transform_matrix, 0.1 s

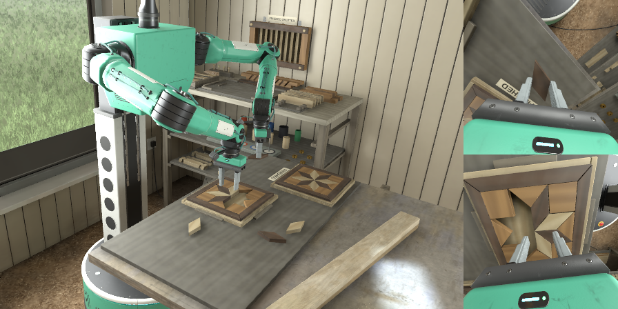R 435 9 797, 0 0 -100, -100 -8 0, 50. L 375 327 805, 0 0 -100, -55 83 0, 37. Base. Camera 1194 -1166 1511, -50 78 -39, 83 56 5
right matrix: 0.082 -0.997 0.001 0.435 -0.997 -0.082 0.001 0.009 -0.001 -0.001 -1.000 0.797; gripper: 0.050
left matrix: -0.832 -0.555 0.004 0.375 -0.555 0.832 0.000 0.327 -0.003 -0.002 -1.000 0.805; gripper: 0.037
base: 0.000 0.000 0.000

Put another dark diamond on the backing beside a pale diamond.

right matrix: 0.203 -0.979 -0.001 0.442 -0.979 -0.203 0.001 -0.046 -0.001 0.000 -1.000 0.797
left matrix: -0.817 -0.577 0.003 0.392 -0.577 0.817 -0.001 0.281 -0.002 -0.002 -1.000 0.808; gripper: 0.031
base: 0.000 0.000 0.001
